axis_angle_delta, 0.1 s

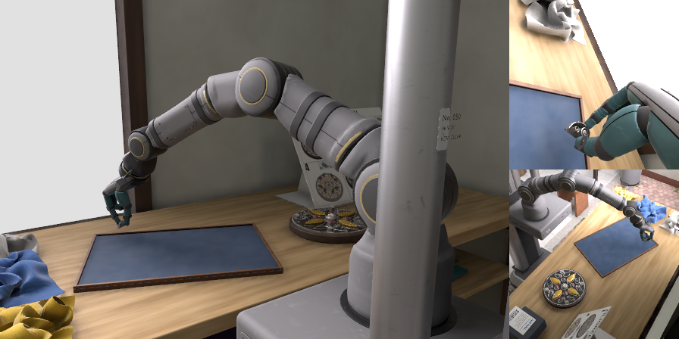R 670 176 57, 8 -12 -99, 91 41 2, 7, tips 12 24 105, 13 50 106, 5 37 60. Base. Camera -282 471 373, 80 -56 -21, -57 -82 0

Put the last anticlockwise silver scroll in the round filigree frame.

position: -3.6 -6.1 1.3; rotation: 0.00 0.00 -1.00 11.3; gripper: 0.0; thumb: 0.1 0.3 -0.1; index: 0.0 -0.3 -0.1; middle: 0.0 0.0 0.0
base: 0.0 0.0 0.0
